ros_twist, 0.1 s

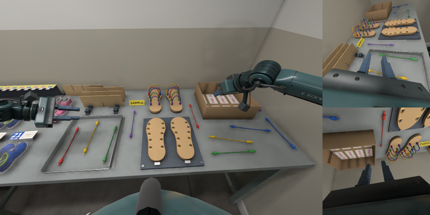R 560 -303 217, 65 9 -76, -14 99 0, 30. L 529 334 163, 34 -82 -46, -89 -14 -42, 30. Base. Camera 113 -6 540, 75 -5 -66, -7 -100 0

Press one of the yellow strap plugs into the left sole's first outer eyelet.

right_twist: {linear: {x: 0.000, y: 0.000, z: 0.000}, angular: {x: 0.00, y: 0.00, z: 0.00}}
right_gripper: {position: 0.030}
left_twist: {linear: {x: 0.017, y: 0.027, z: -0.092}, angular: {x: -0.33, y: 0.14, z: 1.50}}
left_gripper: {position: 0.030}
cmd_vel: {linear: {x: 0.000, y: 0.000}, angular: {z: 0.00}}
